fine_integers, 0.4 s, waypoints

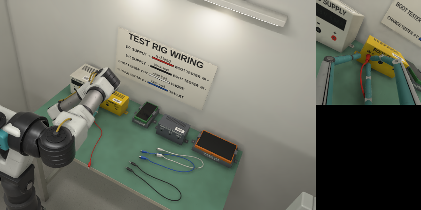R 629 3 51, 96 -7 -28, -8 -100 -1, 26, tips 0 -31 199, 12 7 200, -12 7 200. Base. Camera -438 -610 1233, 71 18 -68, 37 -91 16
62906,326,5061,24801,-1073,18621,2562,0,-3107,19913,1160,654,19990,-1151,656,19969,0,0,0

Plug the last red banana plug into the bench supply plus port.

59542,478,7138,24245,-5214,16179,2546,0,-3038,19928,1119,684,19941,-1203,717,19931,2,38,1
